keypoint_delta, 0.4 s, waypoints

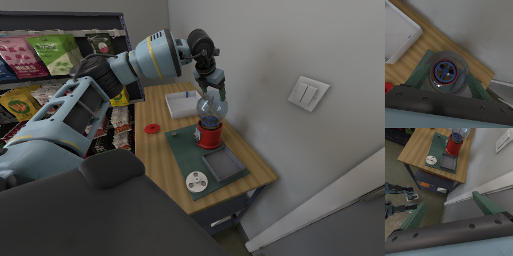R 288 155 -36, -15 78 61, 66 -38 65, 110. L 91 244 518, 33 89 31, 70 0 -72, 88. Base. Head 39 40. Camera 1370, 0 64 77, 100 0 0

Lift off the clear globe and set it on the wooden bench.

R500500500 L492343496497500507500500498 B500500500 E499500
